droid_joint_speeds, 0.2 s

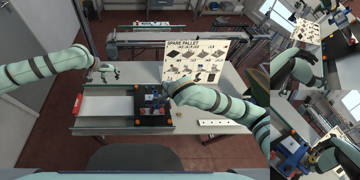R joints 36 43 -50 136 67 -127 117, 366 -130 251, 0 -1 -100, 100 -1 0, 19, tips 13 22 105, 21 54 105, 5 54 106. L joints 57 56 -62 105 92 -58 13, 462 121 249, 0 0 -100, -50 87 0, 46, tips 13 -10 105, 20 -68 106, 5 -69 105. Torso joints 377. Base. Head 0 54. Camera 76 1 718, 57 0 -82, 0 -100 0

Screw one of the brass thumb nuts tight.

[-0.11, 0.69, 0.24, -0.05, -0.19, 2.34, -2.94, 0.73, 0.000, -0.010, 0.001, 0.001, 0.008, -0.001, 0.000, 0.014, 0.001, 0.00, 0.00, 0.00, 0.00, 0.00, 0.00, -0.01, 0.43, 0.000, 0.000, 0.000, 0.000, 0.000, 0.000, 0.000, 0.000, 0.000, 0.000, 0.000, 0.000, 0.00, 0.00, 0.00]
